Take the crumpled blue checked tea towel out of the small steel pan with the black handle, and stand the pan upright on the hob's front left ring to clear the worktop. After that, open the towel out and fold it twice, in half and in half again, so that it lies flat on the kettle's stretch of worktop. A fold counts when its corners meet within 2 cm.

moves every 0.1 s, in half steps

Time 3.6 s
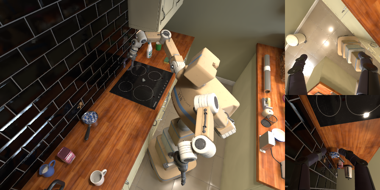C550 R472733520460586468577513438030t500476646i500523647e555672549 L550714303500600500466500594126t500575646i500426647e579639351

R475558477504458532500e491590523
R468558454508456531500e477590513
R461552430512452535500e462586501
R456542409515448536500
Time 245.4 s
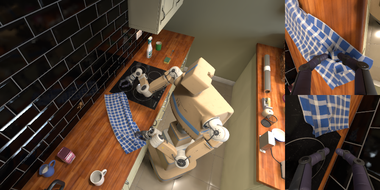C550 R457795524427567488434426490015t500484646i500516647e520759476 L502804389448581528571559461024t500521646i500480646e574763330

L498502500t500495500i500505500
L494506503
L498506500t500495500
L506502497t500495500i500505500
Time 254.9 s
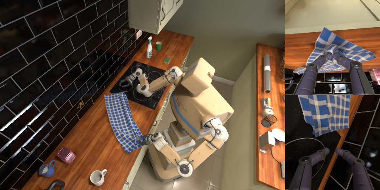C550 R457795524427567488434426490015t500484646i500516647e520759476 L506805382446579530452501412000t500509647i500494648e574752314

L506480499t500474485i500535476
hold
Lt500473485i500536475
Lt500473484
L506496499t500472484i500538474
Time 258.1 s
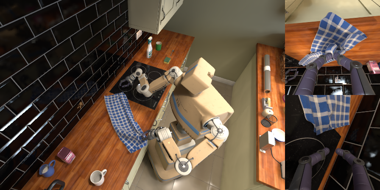C550 R457795524427567488434426490015t500484646i500516647e520759476 L510784382446579530453500412000t500509647i500494648e566734312

L468440500e478438505
L486464500
L510496499
L528522499
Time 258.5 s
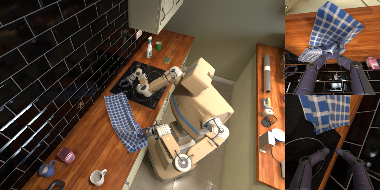C550 R457795524427567488434426490015t500484646i500516647e519758476 L506777383446579530452501412000t500509647i500494648e563726313

L538536499
L538542499
L536546500
L530544498
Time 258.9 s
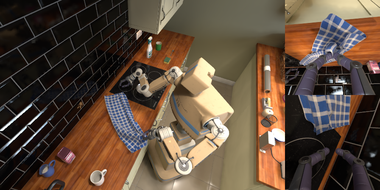C550 R457795524427567488434426490015t500484646i500516647e519759476 L513786383446579530453501412000t500509647i500494648e566732311

L528544497
L522542497
L518542498e526546495
L514540496
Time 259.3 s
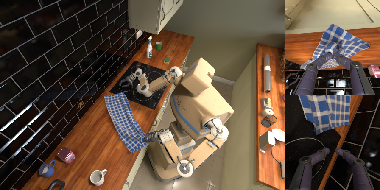C550 R457795524427567488434426490015t500484646i500516647e519759476 L517796382446579530452501412000t500509647i500494648e571741309

L510538497
L506536497
L504534498
L501532496
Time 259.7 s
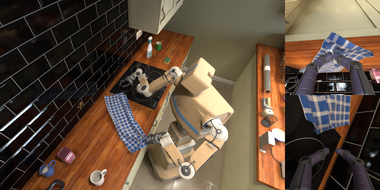C550 R457795524427567488434426490015t500484646i500516647e520759476 L518804382446579530452501412000t500509647i500494648e575747309

L502530498
L502516498
L502504498
hold
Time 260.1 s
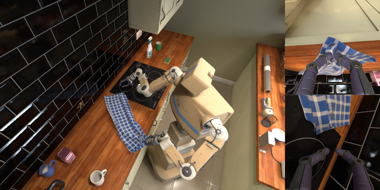C550 R457795524427567488434426490015t500484646i500516647e520759476 L518808382446579530452501412000t500509647i500494648e577750308

L504498500
hold
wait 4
Lt500479488i500529481
Lt500496495i500507493
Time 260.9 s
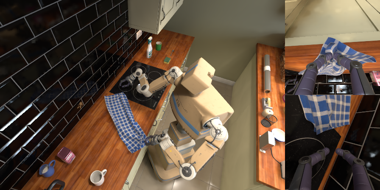C550 R457795524427567488434426490015t500484646i500516647e520759476 L518808382446579530452501412000t500509647i500494648e577750308

Lt500510499i500488498
Lt500513499i500485499
Lt500514501i500483501
Lt500506501i500491501
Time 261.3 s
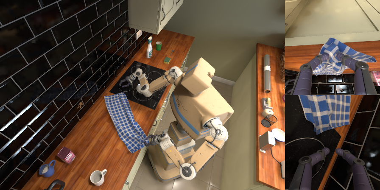C550 R457795524427567488434426490015t500484646i500516647e520759476 L518808382446579530452501412022t500521646i500482646e577750308

hold
hold
Lt500499500i500501500
hold
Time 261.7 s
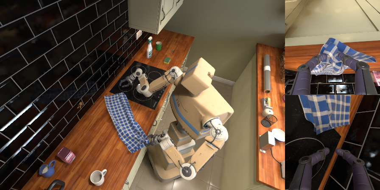C550 R457795524427567488434426490015t500484646i500516647e520759476 L518808382446579530452501412027t500522646i500478646e577750308

hold
hold
hold
hold
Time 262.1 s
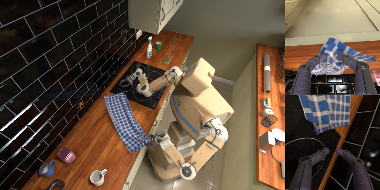C550 R457795524427567488434426490015t500484646i500516647e520759476 L518808382446579530452501412026t500522646i500479646e577750308

L509480495
L519464492500500502500
L529460486503500506500
L536468483505500511500
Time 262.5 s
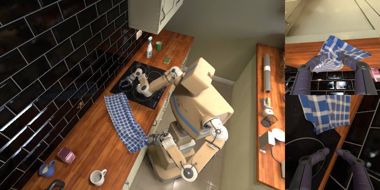C550 R457795524427567488434426490015t500484646i500516647e520759476 L522802380444577531452500412026t500522646i500479646e578748306

L544476480508500517500
L542484481510500519500
L529490486
hold
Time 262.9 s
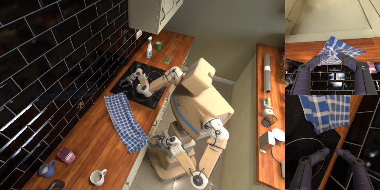C550 R458795524427567488434426490015t500484646i500516647e520759476 L528799377437570535452500412026t500522646i500479646e591751298

L502498500500500502500
hold
hold
hold
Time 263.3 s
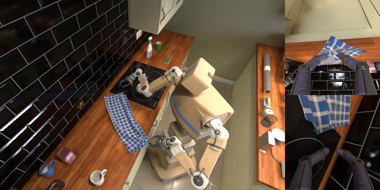C550 R457795524427567488434426489015t500484646i500516647e520759476 L528800377437569534452500412026t500522646i500479646e592752298

R502492498
R496488497498502500500
R487480492496502500500
R480470484494504501500
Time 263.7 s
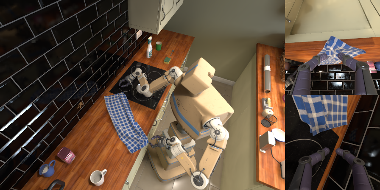C550 R455793523427567487434426492015t500484646i500516647e520759476 L528800377437569534452500412026t500522646i500479646e592752298

R473460477492506501500
R466454470488508499500
R459448459486510500500e504504500
R455442447484512500500e504504498
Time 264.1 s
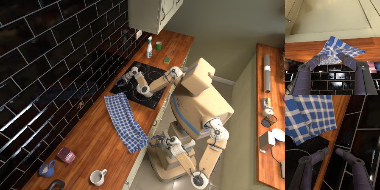C550 R447783516427566486433426502015t500484646i500516647e520759475 L528800377437569534452500412026t500522646i500479646e592752298

R453438433482512500500e505504493
R451434413478512501500e505502489 L502496498
R455436395476510499500e504502487
R461440380473510497500e506504485
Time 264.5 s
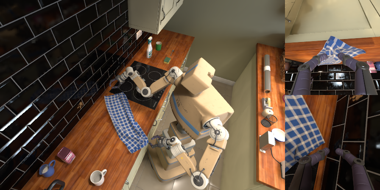C550 R436771496426565482433429520015t500484646i500516647e521759472 L528799377437569534452500412026t500522646i500479646e592752297

R469444365471510495500e506504485
R479452347469510494500e508506485
R492462336469510492500e510508483
R507472326469510490500e510508483
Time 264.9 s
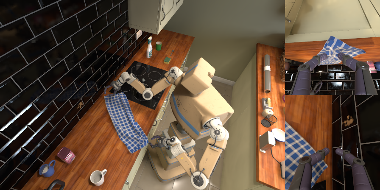C550 R432762464428565475431439539015t500484646i500516647e522760468 L528800377437569534452500412026t500522646i500479646e593752297

R524484322468510488500e512508480
R542496315468510484500e514506480
R556508318470510482500e513506478
R569518328471510481500e516508480
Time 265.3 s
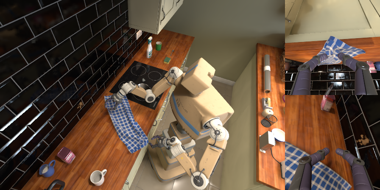C550 R440763426433567467429457556015t500484646i500516647e525762464 L528800376437569534452500412026t500522646i500479646e592752297

R581528339473510479500e516508480
R591534354475508479500e516506480
R597542369477508479500e516508482
R599544385479510478500e516508484
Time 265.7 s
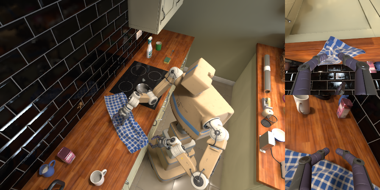C550 R459771395440570461429477567015t500484646i500516647e529764459 L528800376437569534452500412026t500522646i500479646e592752297

R595544404481510480500e516506486
R591544420486508482500e514506486
R584542433488506483500e514506486
R574534447488506485500e513504488
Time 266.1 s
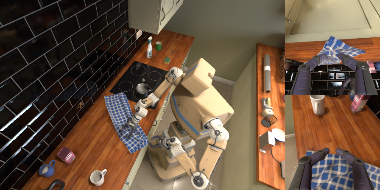C550 R477780379446573457432493573015t500484646i500516647e532765457 L528800376437569535452500412026t500522646i500479646e592752297

R562528462490504487500e509504491
R549522474495504491500e507502493
R533514486497502494500e505500495
R517506494
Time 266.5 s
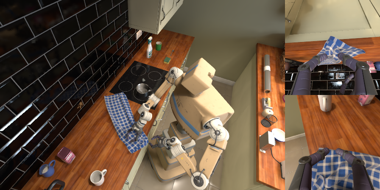C550 R486785373449574456434499575015t500484646i500516647e534766456 L528799376437569535452500412026t500522646i500479646e592751297

R506502501498500498500
hold
hold
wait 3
R499498504
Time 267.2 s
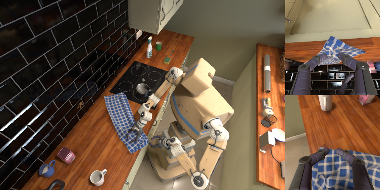C550 R486785373450574456434500575015t500484646i500516647e535766456 L528800376437569535452500412026t500522646i500479646e593752297

R499498506
hold
hold
hold
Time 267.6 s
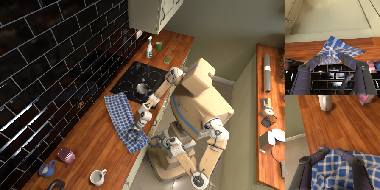C550 R485785373450574456434500575015t500484646i500516647e535767456 L528800376437569535452500412026t500522646i500479646e592752297

R504508498502500498500t500492500i500508500 L504502501508494499500t500508500i500491500
R505518491504500498500t500483500i500516500 L508506501518488498500t500520500i500479500
R504522487504500498500e497496494 L512508499526482495500t500520500
R504524487503500496500i500511500 L514510496530478494500i500486500
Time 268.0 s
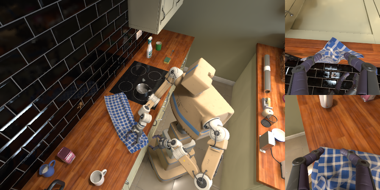C550 R486789371451576458434500575043t500469646i500529647e534766455 L530801376435566538461514409061t500540646i500462647e598754296

R506526487 L514512498530476496500
R506522487502500498500 L512512499530478496500
R505522489502500498500 L512510499530478496500
R505520489501500496500 L512510499532476496500
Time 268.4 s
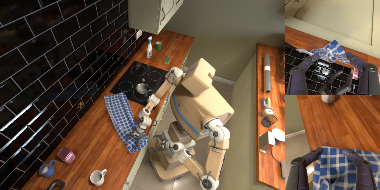C550 R487795368453578459434500575048t500467646i500532647e534765454 L532804375431560540477535409067t500543646i500458647e609759296

R503512496 L512512499532476494500
L512512499532478494500
L510512501532478496500
L508512503530478496500
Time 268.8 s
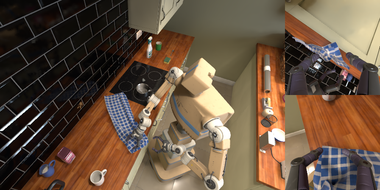C550 R487796367454579459434500575048t500467646i500532647e534764453 L534807375427554542494556417067t500543646i500458647e617763297

L506514503532476494500
L504514503530476494500e518516514
L502514504530476496500
L502514504530476496500
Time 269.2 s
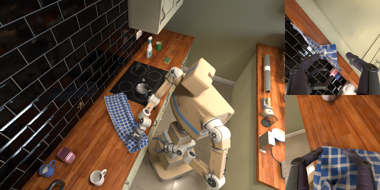C550 R487796367454579459434500575048t500467646i500532647e534764453 L534810375422548540510573432067t500543646i500458647e622766301

L502514504530478494500
L501514506532478494500
R502498502 L497514506532476494500
L497514506530476494500
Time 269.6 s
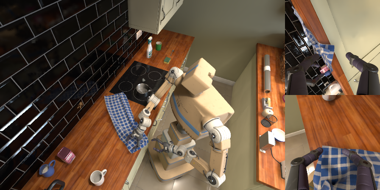C550 R487796367454579459434500575048t500467646i500532647e534764453 L534814375418543537523585453068t500543646i500458647e625770305

L497514506530476494500
L499514506530478496500
L499514506530478496500
L497514506528478495500
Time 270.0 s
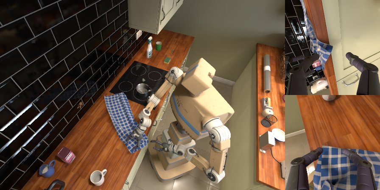C550 R487796367454579459434500575048t500467646i500532647e534764453 L533817376414539533532592477068t500543646i500458647e628775311

L499510504522482495500
L499506504516488498500
L500502504508494499500
hold
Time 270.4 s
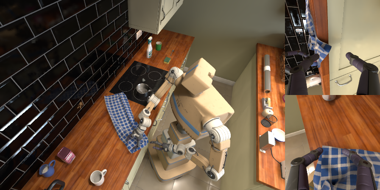C550 R487796367454579459434500575048t500467646i500532647e534764453 L532818376412537530535593489068t500543646i500458647e630777315

hold
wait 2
L499498506
hold
hold
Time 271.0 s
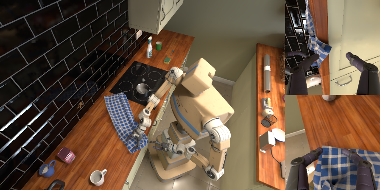C550 R487796367454579459434500575048t500467646i500532647e534764453 L532818377412537530535593488068t500543646i500458647e630777316

hold
R500508502 L489492507501492506500t500506500i500494500
R500518500 L475486513503484510500
R500524498 L468482518503478512500
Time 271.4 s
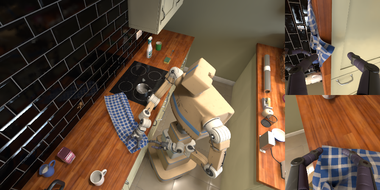C550 R487799367454579459434500575048t500467646i500532647e534764453 L528817378409533524532594492077t500548646i500454647e629780320

R500524498 L468482518502478514500
R500524498 L472484518501482512500
R500522498 L474488517501486508500i500499500
R500514500 L474490515e473508527
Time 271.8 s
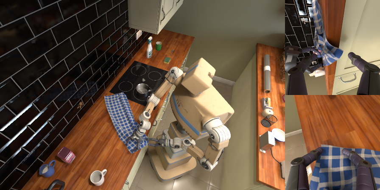C550 R487805366454579459434500575048t500467646i500532647e533764454 L522814381404526513526597497079t500548646i500453647e627784332

L473494513
R500498502 L473496513
L477496513
L487496510
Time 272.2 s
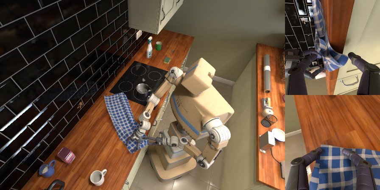C550 R486805366454579459434500575048t500467646i500532647e533764454 L517814383404526513526597497079t500548646i500452647e622785335

R502496502
hold
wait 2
L502496502t500495500i500505500
L502494502
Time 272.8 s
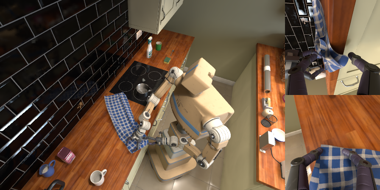C550 R486805366454579459434500575048t500467646i500532647e533764454 L517814383404526513526597497078t500548646i500453647e621785336

L504492501i500505500
L504492501t500498500i500505500
L502492502t500496500i500505500
L502494502i500505500
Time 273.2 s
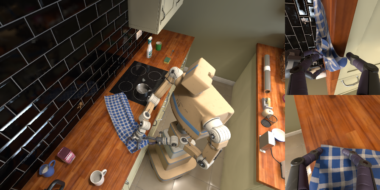C550 R486805366454579459434500575048t500467646i500532647e533764454 L517813384404526513526597497067t500543646i500459647e622785335

L504494501t500496500i500505500
L506494501t500495500i500505500
L506494499t500495500i500505500
L506494499t500495500i500505500
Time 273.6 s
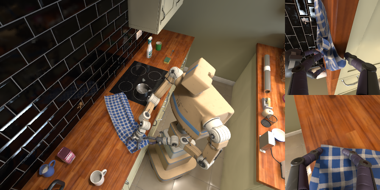C550 R486805366454579459434500575048t500467646i500532647e533764454 L518812383404526513526597497056t500537646i500464647e622785335

L506494501t500495500i500505500
L506494501t500495500i500505500
L506494501t500495500i500505500
Lt500495500i500505500
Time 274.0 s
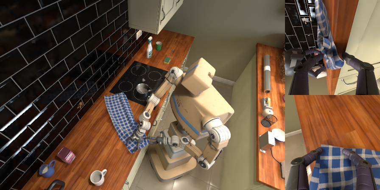C550 R486805366454579459434500575048t500467646i500532647e533764454 L518811383404526513526597497045t500531646i500470647e623785334

L506496501t500495500i500505500
L506496499t500494500i500505500
L506496499t500494500i500505500
L506496499t500494500i500505500
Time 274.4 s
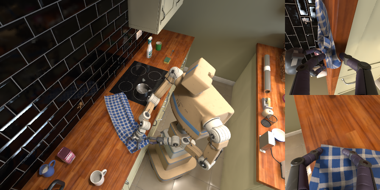C550 R486805366454579459434500575048t500467646i500532647e533764454 L519811383404526513526597497032t500524646i500475647e624785334

L506496499t500494500i500505500
L506498499t500494500i500505500
L506498501t500494500i500505500
L506498501t500494500i500505500
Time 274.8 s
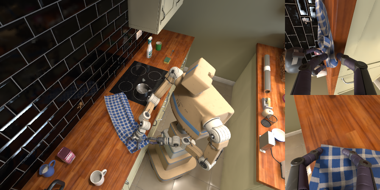C550 R486805366454579459434500575048t500467646i500532647e533764454 L520811382404526513526597497019t500517646i500481647e625785334

L506498501t500494500i500505500
L504500500t500494500i500505500
L504500500t500494500i500505500
L504498500t500494500i500505500
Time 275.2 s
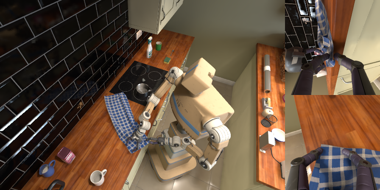C550 R486805366454579459434500575048t500467646i500532647e533764454 L521811382404526513526597497007t500510646i500487647e625785333

L506498501t500494500i500505500
Lt500494500i500505500
L504498501t500494499i500506499
L502498502t500494499i500507499
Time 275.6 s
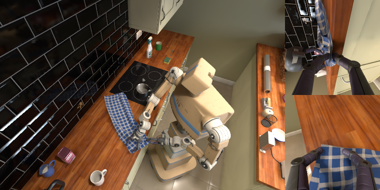C550 R486805366454579459434500575048t500467646i500532647e533764454 L522811382404526513526597497001t500506648i500488648e626785333

Lt500492496i500510496
Lt500483491i500524488
Lt500474484i500537477
Lt500471482i500540474
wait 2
R502506504
R503514506
R503516508
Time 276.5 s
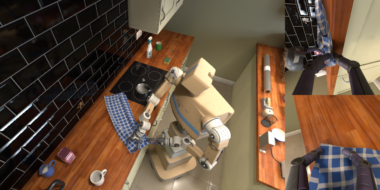C550 R486807366454579459434500575048t500467646i500532647e533764454 L522811382404526513526597497000t500505647i500489648e626785333

R503514508
R503508506
hold
R502500502
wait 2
